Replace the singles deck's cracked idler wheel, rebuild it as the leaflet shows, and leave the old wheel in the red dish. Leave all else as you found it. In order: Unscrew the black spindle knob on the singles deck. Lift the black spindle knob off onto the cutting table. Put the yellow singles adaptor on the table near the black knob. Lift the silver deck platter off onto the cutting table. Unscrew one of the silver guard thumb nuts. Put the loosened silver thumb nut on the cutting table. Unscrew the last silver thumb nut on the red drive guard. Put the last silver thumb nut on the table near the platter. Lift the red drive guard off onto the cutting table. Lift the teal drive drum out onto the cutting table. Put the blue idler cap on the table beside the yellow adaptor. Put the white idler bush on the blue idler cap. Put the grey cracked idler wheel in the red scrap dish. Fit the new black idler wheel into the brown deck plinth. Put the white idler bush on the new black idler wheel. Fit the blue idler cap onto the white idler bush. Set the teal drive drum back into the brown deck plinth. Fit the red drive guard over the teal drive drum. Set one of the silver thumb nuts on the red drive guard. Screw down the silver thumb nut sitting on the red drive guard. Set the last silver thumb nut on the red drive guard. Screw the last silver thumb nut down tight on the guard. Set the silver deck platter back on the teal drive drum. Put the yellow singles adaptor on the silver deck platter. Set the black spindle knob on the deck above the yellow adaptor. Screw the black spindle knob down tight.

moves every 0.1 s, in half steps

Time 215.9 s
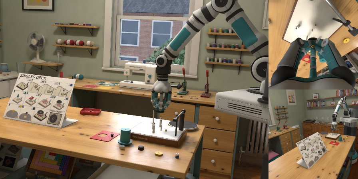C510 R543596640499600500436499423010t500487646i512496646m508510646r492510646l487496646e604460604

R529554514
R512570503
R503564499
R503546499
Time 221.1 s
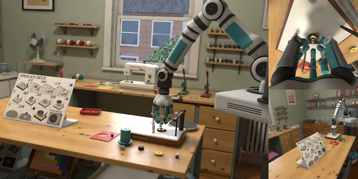C510 R546611642500600500436500423025t500479647i519494647m512516647r488516647l480494647e598467610

R504406498
R504418491
R509440465
R513460437
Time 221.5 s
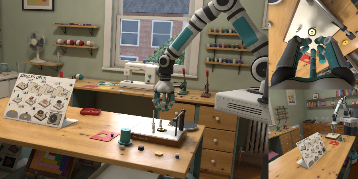C510 R546595641500600500436500423025t500479647i520493647m512517647r488517647l480494647e607457603

R519476414
R521488403
R522498402
R522504402
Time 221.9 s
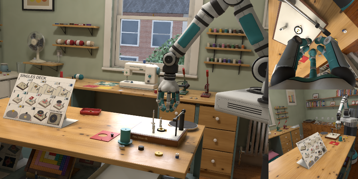C510 R550591619500600501436500423025t500479647i520493647m512517647r488517647l480494647e612452593

R522510399
R522514399
R522520402
R521526403
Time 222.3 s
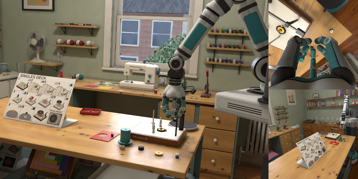C510 R555595598500600501436501423025t500479647i520493647m512517647r488517647l480494647e614450585

R520532405
R519540410
R518554423
R514564440
